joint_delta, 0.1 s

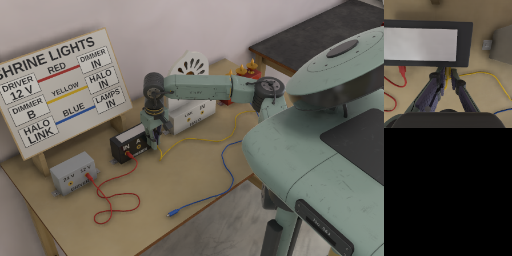R joints 40 96 -86 99 -87 90 -129, 754 93 54, 7 1 -100, 15 -99 0, 12. Torso joints 618. Base. Camera -246 599 1040, 64 -43 -64, -55 -83 0

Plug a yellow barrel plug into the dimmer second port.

R494499498485493494493488 B500500500
